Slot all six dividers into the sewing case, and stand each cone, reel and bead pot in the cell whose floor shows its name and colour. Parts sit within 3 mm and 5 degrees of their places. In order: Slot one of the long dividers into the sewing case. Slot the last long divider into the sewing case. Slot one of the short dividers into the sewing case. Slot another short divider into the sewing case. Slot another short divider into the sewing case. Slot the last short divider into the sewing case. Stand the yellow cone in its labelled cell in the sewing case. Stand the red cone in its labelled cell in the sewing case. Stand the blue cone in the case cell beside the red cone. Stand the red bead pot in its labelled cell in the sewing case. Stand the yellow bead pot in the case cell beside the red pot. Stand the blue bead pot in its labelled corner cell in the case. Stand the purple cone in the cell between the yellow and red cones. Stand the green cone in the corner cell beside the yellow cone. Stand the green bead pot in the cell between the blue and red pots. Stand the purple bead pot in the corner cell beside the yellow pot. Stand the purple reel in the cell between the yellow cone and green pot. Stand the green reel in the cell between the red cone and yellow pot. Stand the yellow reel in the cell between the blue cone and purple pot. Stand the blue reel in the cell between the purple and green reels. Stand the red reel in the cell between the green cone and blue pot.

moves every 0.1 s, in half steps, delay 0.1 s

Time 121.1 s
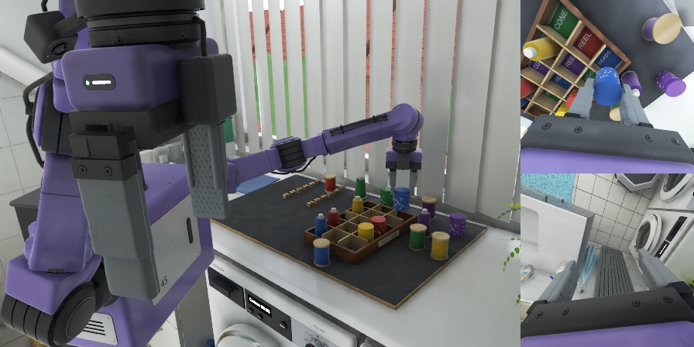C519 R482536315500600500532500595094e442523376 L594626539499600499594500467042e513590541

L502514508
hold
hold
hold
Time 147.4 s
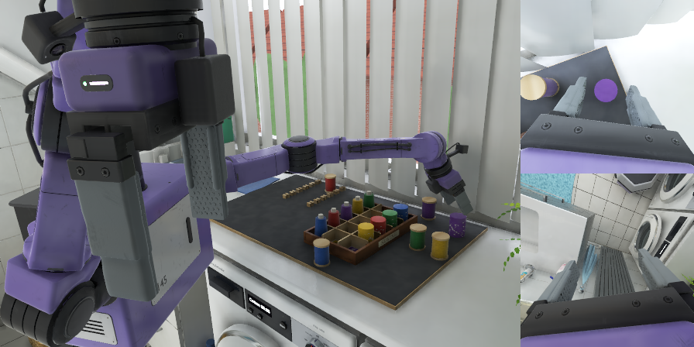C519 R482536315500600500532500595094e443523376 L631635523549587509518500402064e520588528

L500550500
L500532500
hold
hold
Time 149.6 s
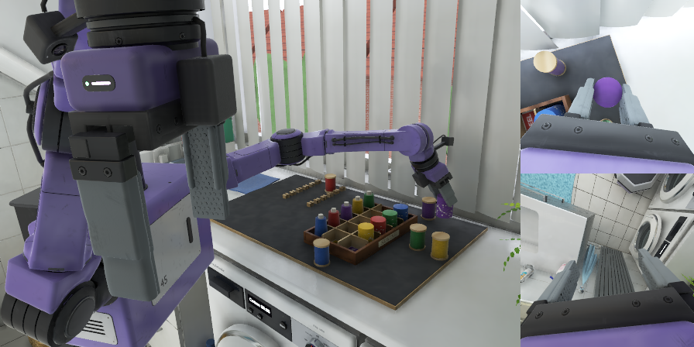C519 R482536315500600500532500595094e443523376 L615623519549586513525500403041e509583545

L354482465500478502500
L352490465500478502500
L352496465500478502500
L352500465500478502500
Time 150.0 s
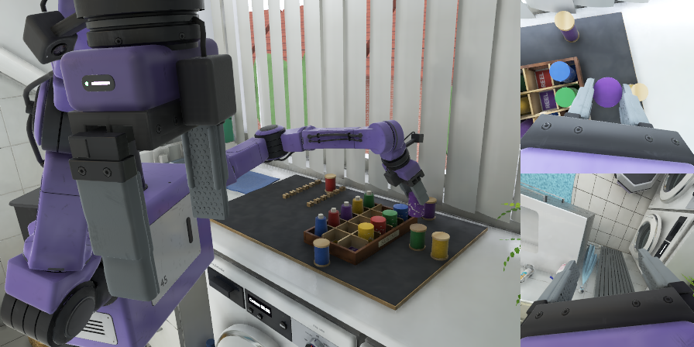C519 R482536315500600500532500595094e443523376 L592620514548586518536499407041e498584555

L352502465500478502500
L352508465500478504500
L358512465502480504500
L376524470502482502500
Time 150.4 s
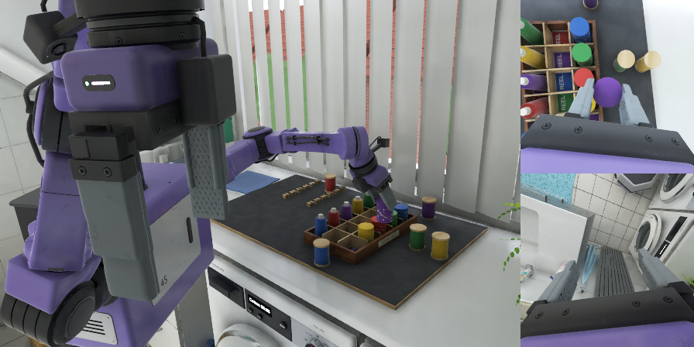C519 R482536315500600500532500595094e443523376 L569620508545586523547499412041e491586560

L397534476502484502500
L431540484
L460540492500494502500
L482532495
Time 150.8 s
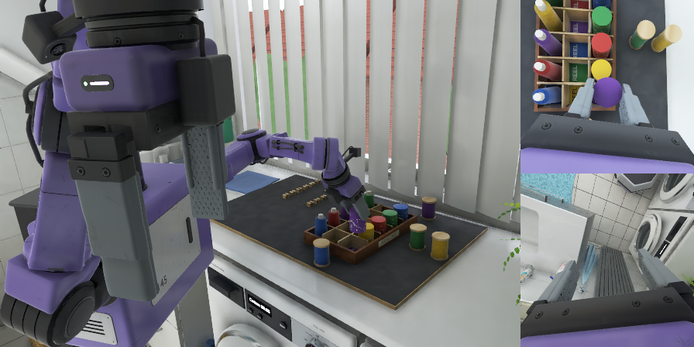C519 R482536315500600500532500595094e443523376 L553625505543586527553500415041e488588562

L494522498
hold
L498506500
hold
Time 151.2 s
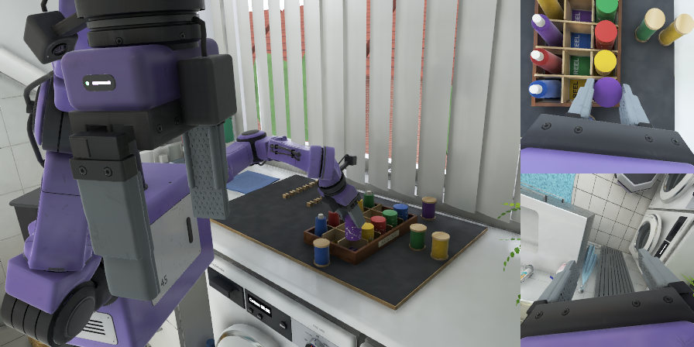C519 R482536315500600500532500595094e443523376 L552629504542587527554500416041e487588562

hold
hold
L500522502
L502542502
L500558502
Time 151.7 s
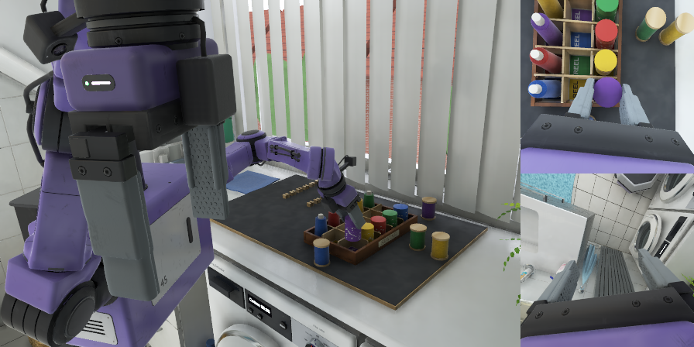C519 R482536315500600500532500595094e443523376 L552630504542587527554500416041e487589562

L500558502
L500548500
L500532500
L500518500
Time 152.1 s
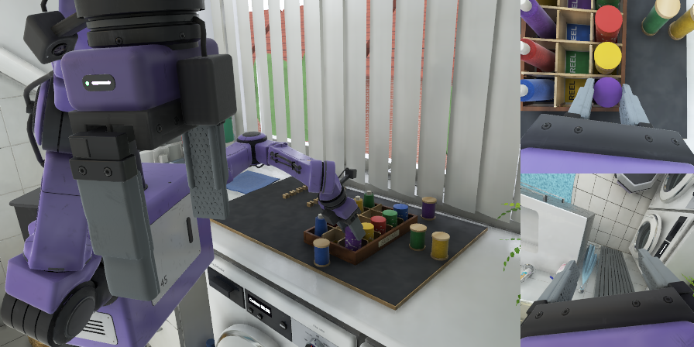C519 R482536315500600500532500595094e443523376 L552639505542587527554500416041e487590562

hold
hold
hold
L500500500500500500512
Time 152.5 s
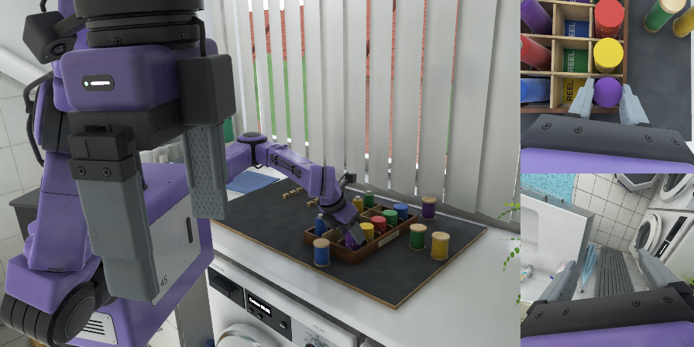C519 R482536315500600500532500595094e443523376 L552641505542587527554500416041e487590562

hold
L500500500
hold
L500496500
L500478500
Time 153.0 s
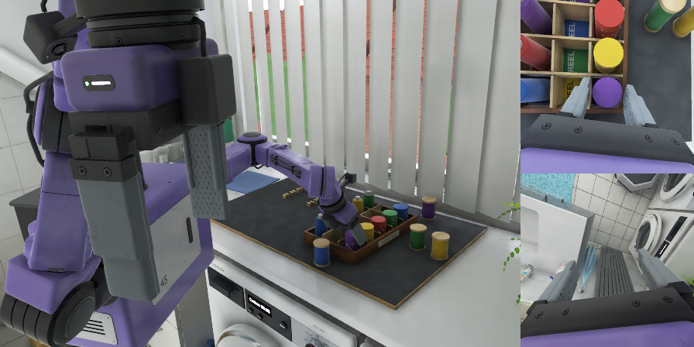C519 R482536315500600500532500595094e443523376 L552641505542587527554500416053e487590562

L502458502
L515448511500498498500
L535450524502496498500
L565460546504494496500
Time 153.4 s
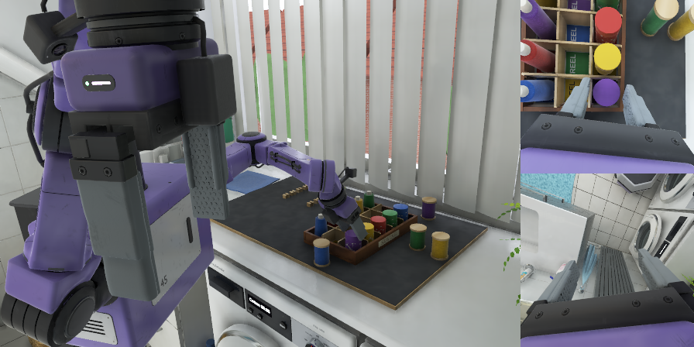C519 R482536315500600500532500595094e443523376 L553635505542586527554500416053e487589562

L592472566506494492500
L613480581507492490500
L623488588507492488500
L627490592507492488500
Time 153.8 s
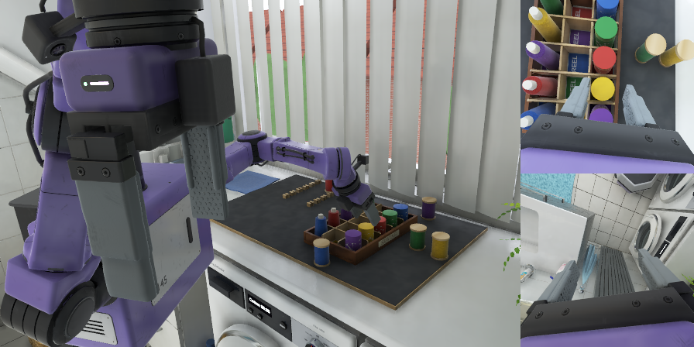C519 R482536315500600500532500595094e443523376 L568630515544584531558501418053e489588561

L627494592509492489500e533494484
L629494592509492489500e539496476
L629496592509492489500
L629496592509492487500
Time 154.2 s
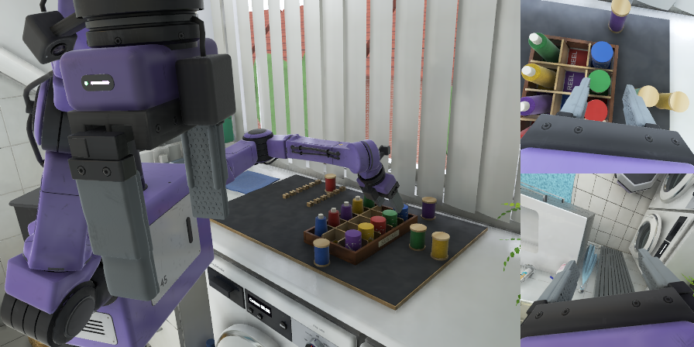C519 R482536315500600500532500595094e442523376 L588629530546581537561501421053e495587557

L627496592509492487500
L627496592509492487500
L623496588509492489500
L604496574509492489500
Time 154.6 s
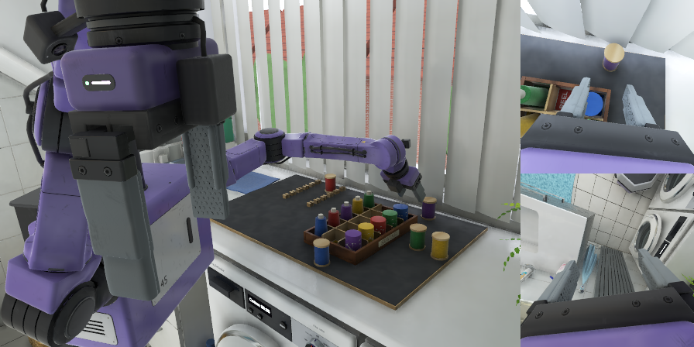C519 R482536315500600500532500595094e442523376 L608629544549576543565500424053e504585550

L581496557
L552496537504496492500
L531498522
L515498511
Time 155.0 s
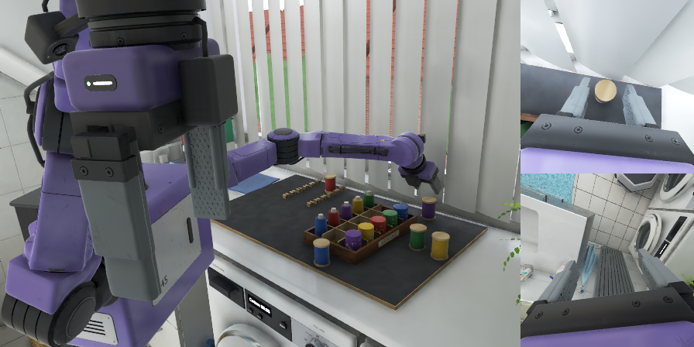C519 R482536315500600500532500595094e442523376 L621628553550573546568500427053e511585543

L506498504502500498500
hold
hold
L500528500500500500511e504518500
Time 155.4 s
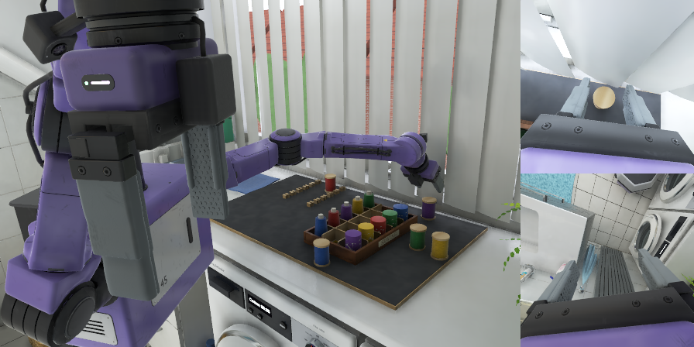C519 R482536315500600500532500595094e442523376 L622628554551572547568500427053e511585542

L500554500e504522498
L500572500
L500568500
L500552500
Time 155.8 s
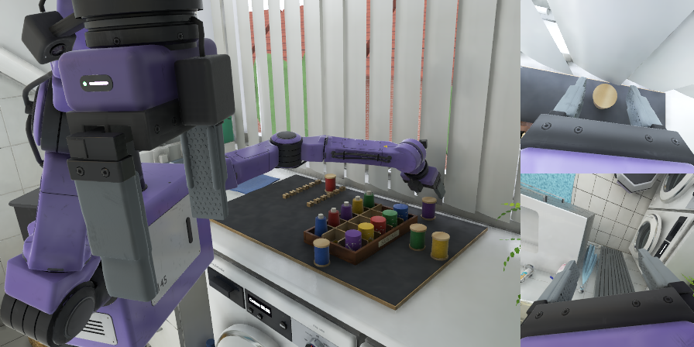C519 R482536315500600500532500595094e443523376 L622636554551572547568500427064e512588542

L500534500
hold
hold
hold
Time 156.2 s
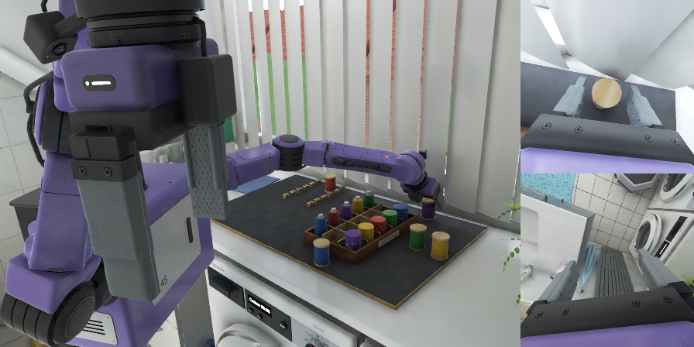C519 R482536315500600500532500595094e443523376 L622641554551572547568500427064e512589541

hold
L500500500500500500460
L498500500500500500460
L498500500500500500460
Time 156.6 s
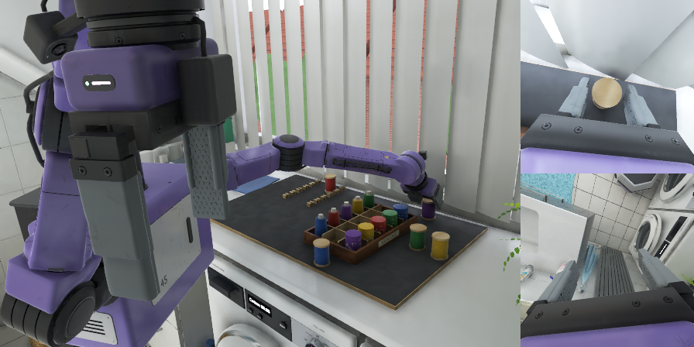C519 R482536315500600500532500595094e443523376 L622642554551572547568500427042e512589541

L500500500500500500490
L500496500500500500490
L498474500500500500490
L494446500500496500500
L482416497500488500500
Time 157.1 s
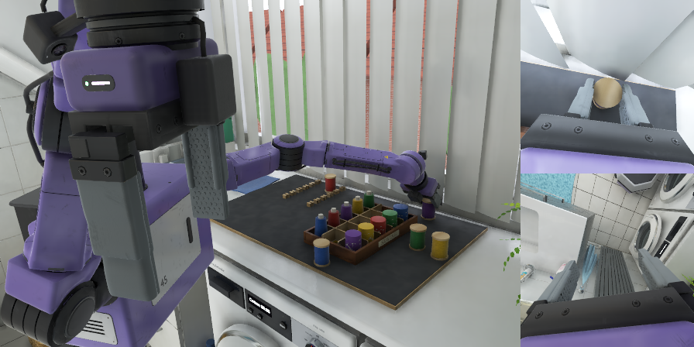C519 R482536315500600500532500595094e443523376 L622640554551572547568500427042e512588542

L466400494500476500500
L448406491502464500500e490476507
L435424488502456500500
L427446488502450500500
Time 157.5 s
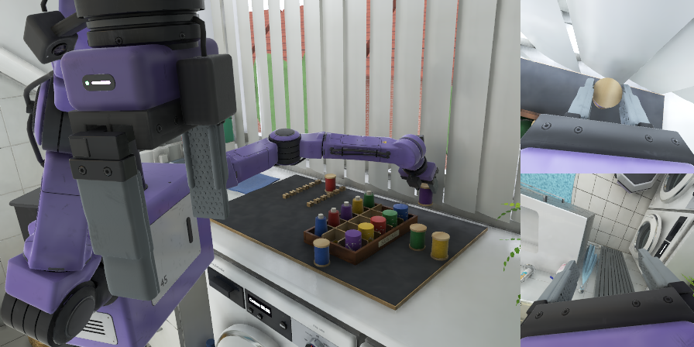C519 R482536315500600500532500595094e443523376 L616626553545572553577500436042e510584544

L423462487500446502500
L423476487500446502500
L421486485500446502500
L421492483502446502500
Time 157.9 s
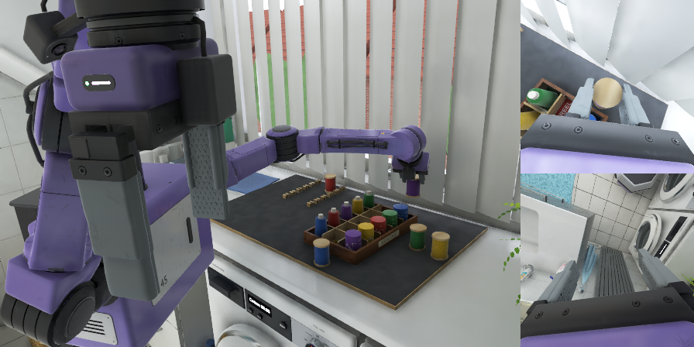C519 R482536315500600500532500595094e443523376 L604620551528572563592500460042e510582544

L421496483502444502500
L421500483502444500500
L421504481500444500500
L421508481500446500500e502490496
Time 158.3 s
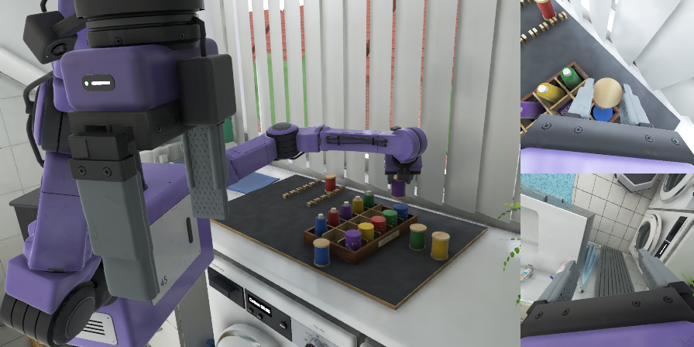C519 R482536315500600500532500595094e443523376 L592619549508572569599500488042e510580543

L421512479500446502500e500482494
L423520479500448502500e500472492
L427528482500450502500e501466490
L445534487500462502500e500476492
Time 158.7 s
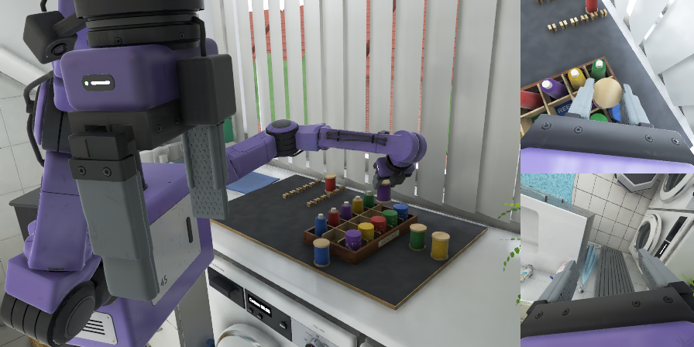C519 R482536315500600500532500595094e443523376 L580621545489572568599500517042e510576543

L464536492500476502500e502486492
L482532495
L492524498500494500500
hold
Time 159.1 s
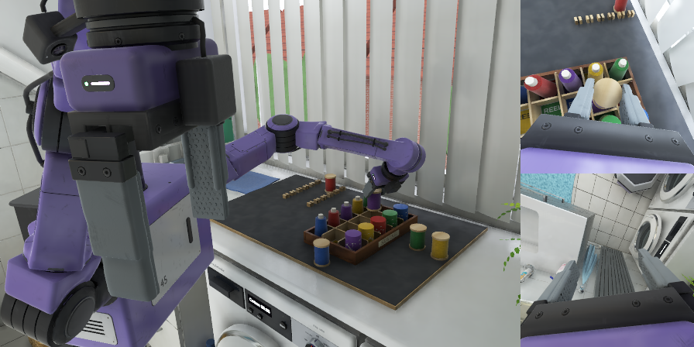C519 R482536315500600500532500595094e442523376 L574627544479572566596500530042e510575542

hold
L500502500
hold
hold
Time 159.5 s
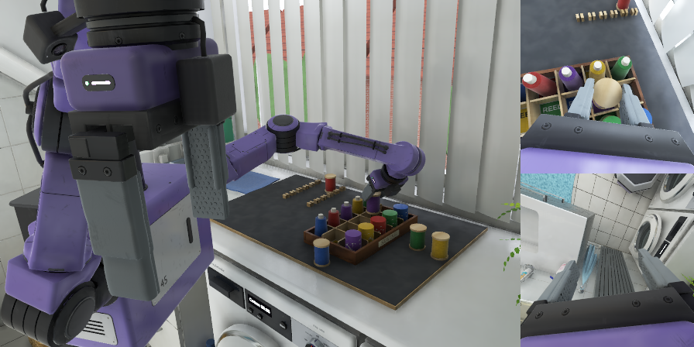C519 R482536315500600500532500595094e442523376 L574628544479572566595500531042e510575542

hold
L500520500
L500540502
L500556502
L500558502
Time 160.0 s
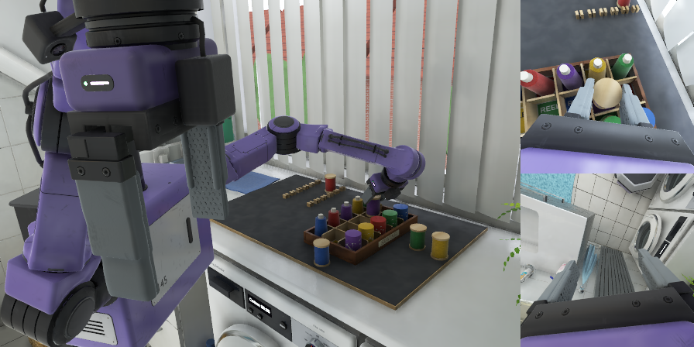C519 R482536315500600500532500595094e442523376 L574633544479572566595500531042e511577541

L500548500
L500534500
hold
L498508498
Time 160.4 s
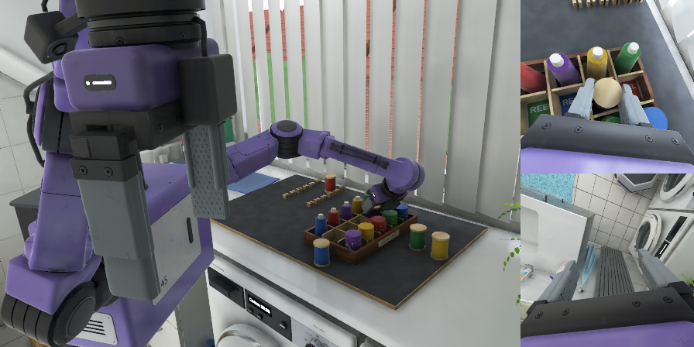C519 R482536315500600500532500595094e442523376 L574639544479572566595500531042e511579541

hold
hold
hold
L500500500500500500512
hold
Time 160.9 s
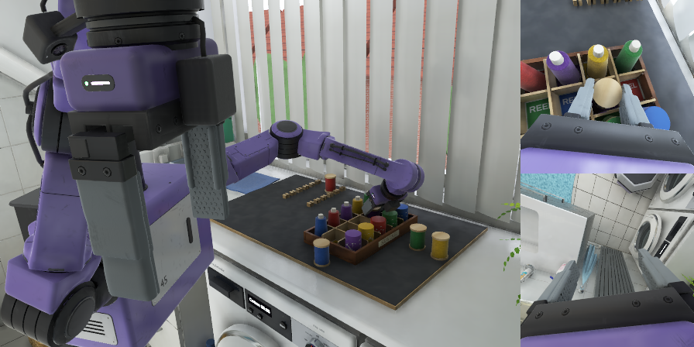C519 R482536315500600500532500595094e442523376 L574640544479572566595500531042e511579541

hold
hold
L500496500
L500476500
L500452500
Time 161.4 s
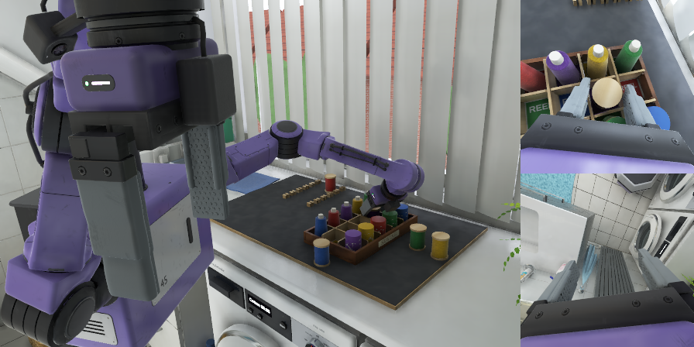C519 R482536315500600500532500595094e442523376 L574639544479572566595500531054e511579541

L507438490496500500500e496482500
L513434477490498497500
L531446450480494493500
L549460423471492490500
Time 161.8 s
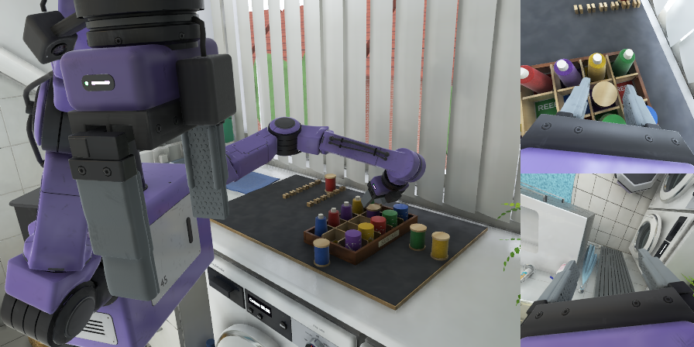C519 R482536315500600500532500595094e443523376 L575630542479574564595500531054e511575540

L564478402463488486500
L571492388457488483500
L575502382455488481500
L575506384453488481500e538516432
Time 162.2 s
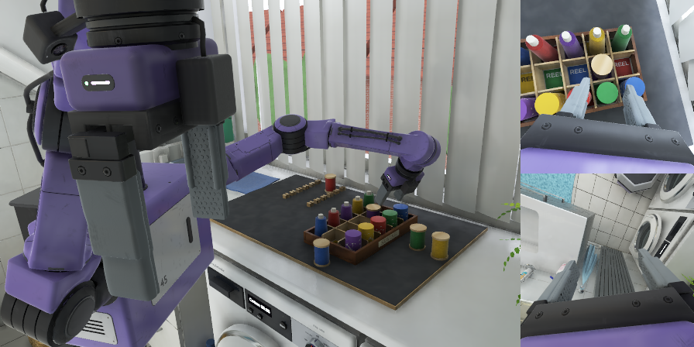C519 R482536315500600500532500595094e443523376 L585627527481586547593500537054e517573530

L564510402461490484500
L549512423469492486500
L531512450481496491500
L518510471488498493500
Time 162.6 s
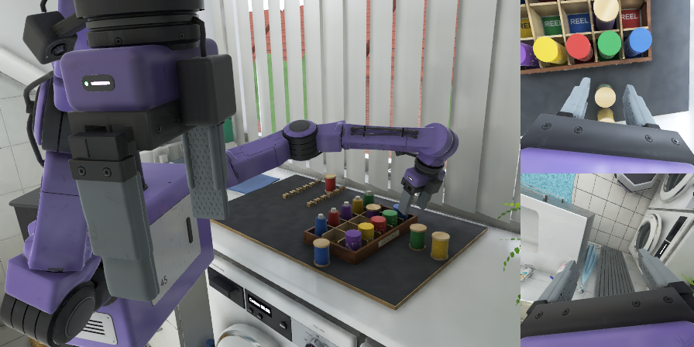C519 R482536315500600500532500595094e443523376 L595628512487595527591501542054e522576521

L509506487
hold
hold
hold
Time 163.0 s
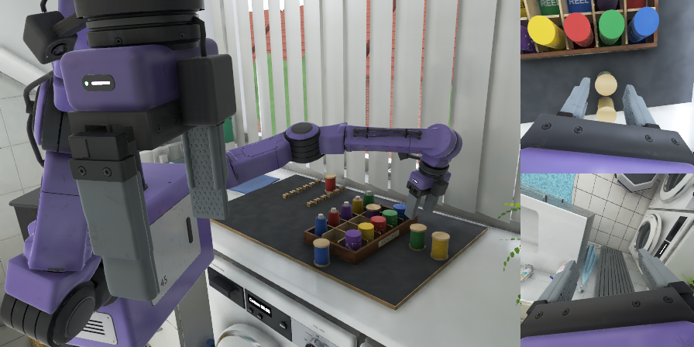C519 R482536315500600500532500595094e443523376 L596629510489596524591500542054e522576521

L500528500500500500511
L500554500
L500570500
L500568500
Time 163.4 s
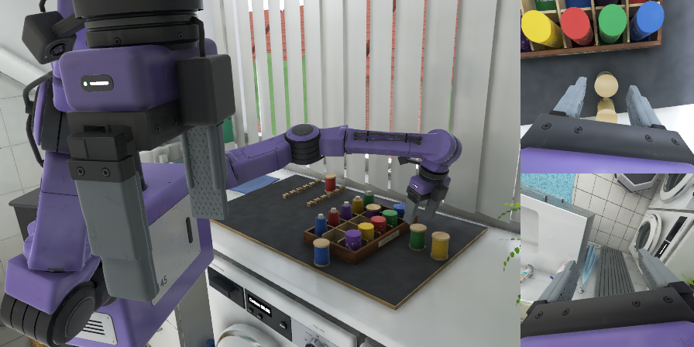C519 R482536315500600500532500595094e443523376 L596635510489596524591500542065e522579521

L500552500
L500534500
hold
hold
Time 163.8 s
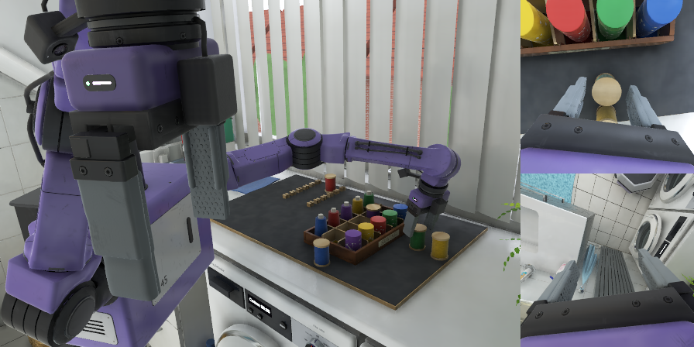C519 R482536315500600500532500595094e443523376 L596642510489596524591500542065e523581521

hold
hold
L500500500500500500460
L500500500500500500460
L500500500500500500460
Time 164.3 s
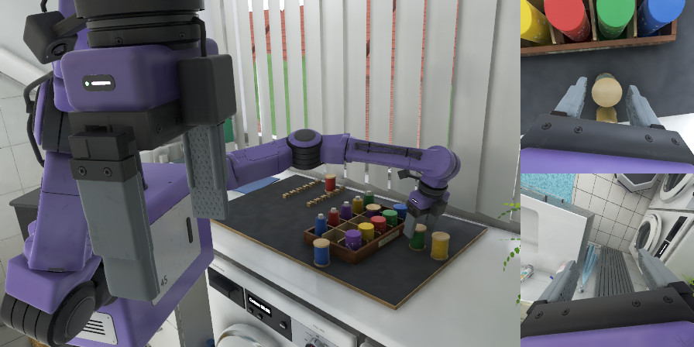C519 R482536315500600500532500595094e443523376 L597642510489596524591500542042e523581521

L500500500500500500490
L500486500500498500490
L498464500500498500490
L492432502e491476511
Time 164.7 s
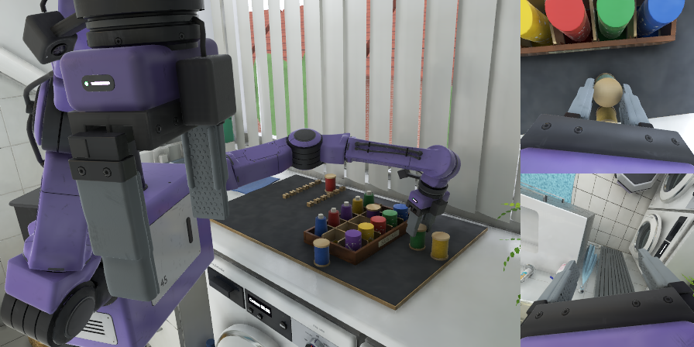C519 R482536315500600500532500595094e443523376 L597641510489596524590500543042e523580521

L482406505500498500500e485466521
L465394512500494500500
L447400519500492500500
L426416526500488502500
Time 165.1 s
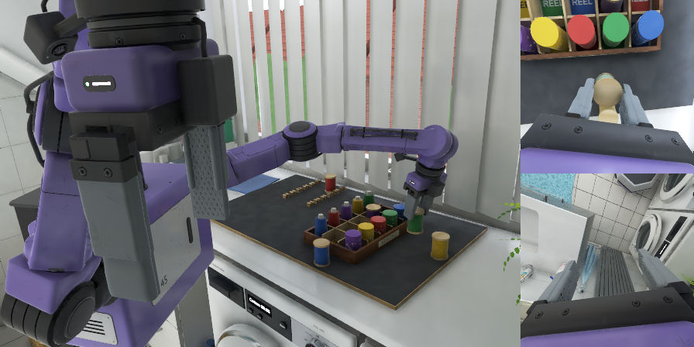C519 R482536315500600500532500595094e443523376 L592625511489597523589499545042e519574526

L406436532500484502500
L389458539500480502500
L373478544500478502500e417502607
L367498544500476502500e414522605
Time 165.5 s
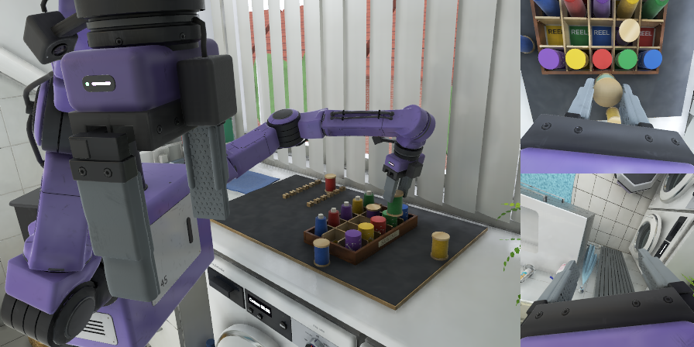C519 R482536315500600500532500595094e442523376 L577617517488597522585499553042e508570542

L365514544500476504500e410538599
L382530537500480504500e421550581
L404544528500484504500
L435550518
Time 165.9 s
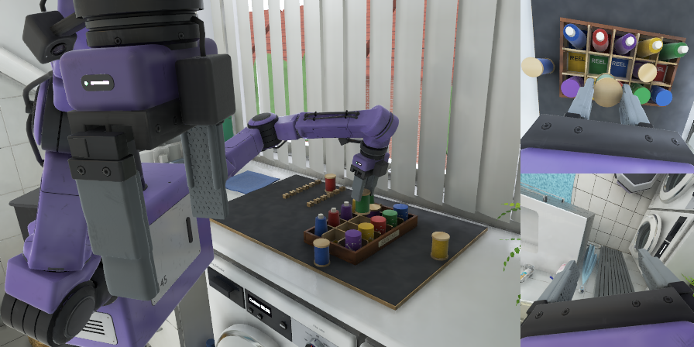C519 R482536315500600500532500595094e443523376 L557620523485597520578499562042e495577556

L461552512500494502500
L482544505500496502500
L492532502
L496520500
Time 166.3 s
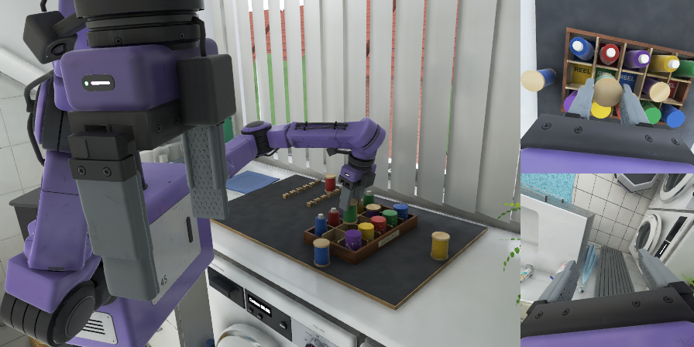C519 R482536315500600500532500595094e443523376 L553627524483597520576500565042e492581559

hold
hold
L500500500
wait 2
L500520500
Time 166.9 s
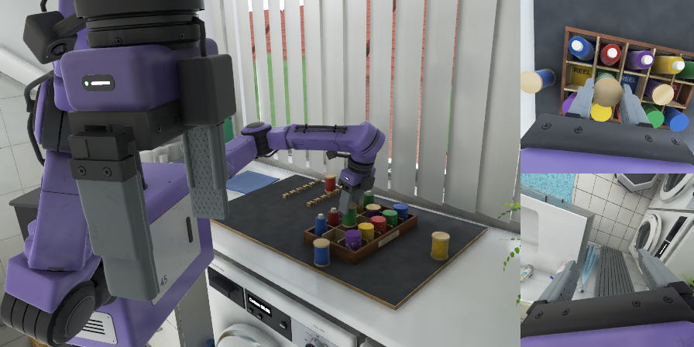C519 R482536315500600500532500595094e443523376 L553629524483597520576500565042e492582559

L500542500
L500558500
L500558500
L500548500
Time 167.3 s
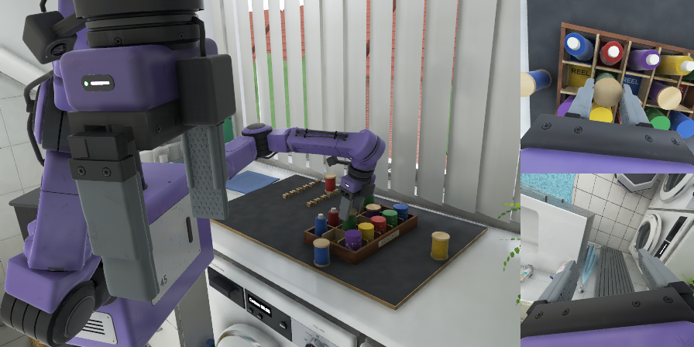C519 R482536315500600500532500595094e443523376 L553636524483596520576500565042e492583559

L500532500
L500518500
L500508500
hold
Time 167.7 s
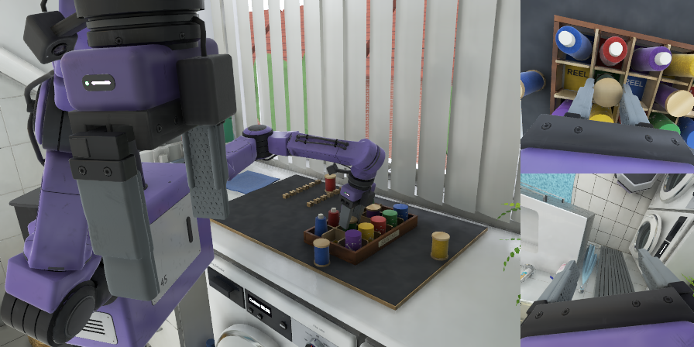C519 R482536315500600500532500595094e443523376 L553640524483597520576500565042e492584559

hold
hold
L500500500500500500523
hold
hold
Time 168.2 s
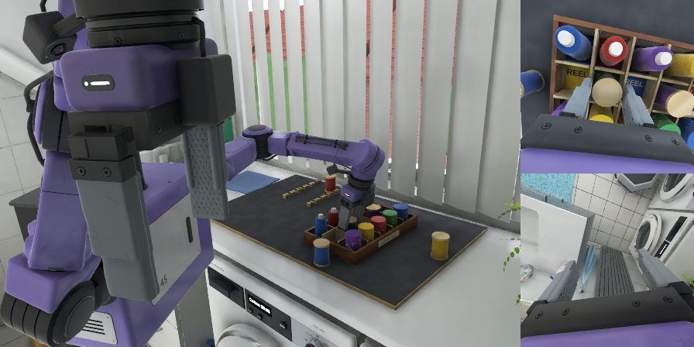C519 R482536315500600500532500595094e443523376 L553640524483597520576500565065e492584559

hold
L498488500
L498466500
L508448494498498498500
L523442485496494496500
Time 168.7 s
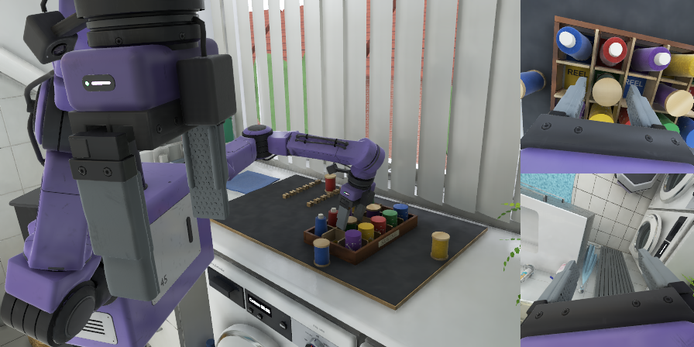C519 R482536315500600500532500595094e443523376 L553638524483597520576500565065e491583559

L552446471492486492500
L583456453487476487500
L610470438481468483500
L628482430479464477500e570464434
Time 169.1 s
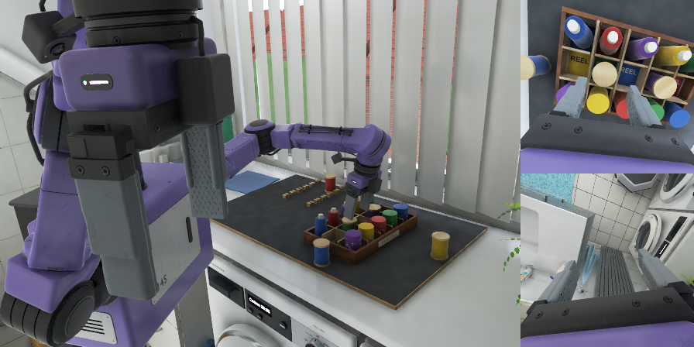C519 R482536315500600500532500595094e443523376 L561629520486598514570500571065e498577554

L639490426480462473500e570474428
L643496424480462471500e569484424
L643498422482462469500e567486418
L645502423484462469500e565496412
